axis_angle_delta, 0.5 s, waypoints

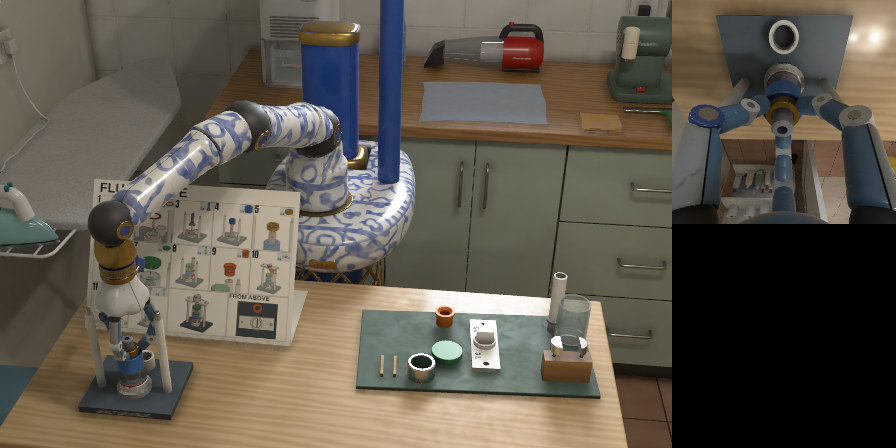R 636 -244 112, 0 -2 -100, 50 86 -1, 30, tips 0 -24 146, 20 11 146, -20 10 146. Base. Camera 1836 309 1102, -85 -13 -51, -14 99 -1

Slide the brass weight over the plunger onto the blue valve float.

position: -0.1 0.2 4.5; rotation: 0.64 -0.72 0.29 0.7; gripper: 4.4; thumb: 0.0 -0.6 0.0; index: 0.6 0.4 0.0; middle: -0.7 0.4 0.0
base: 0.0 0.0 0.0
